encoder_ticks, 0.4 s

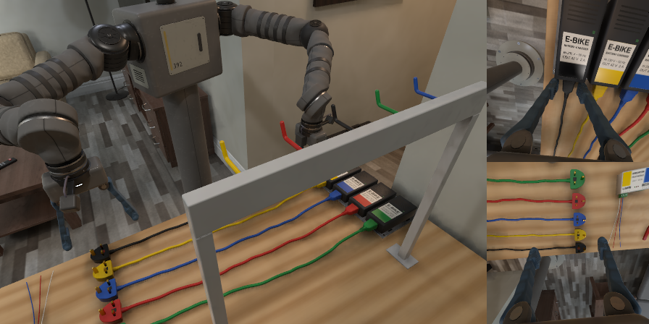R joints 51 75 -40 96 127 -128 74, 466 -530 179, 0 0 -100, -21 -98 0, 124. L joints 86 20 -105 79 115 -88 159, 579 79 35, -1 0 -100, 96 -28 -1, 40. Camera 995 -589 659, -59 54 -60, 70 71 -5
2626,2902,1589,3141,3498,591,2887,124,3021,2277,858,2948,3354,1052,3855,40

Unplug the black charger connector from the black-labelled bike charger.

2627,2902,1589,3141,3498,590,2888,124,3014,2284,858,2951,3340,1062,3847,0
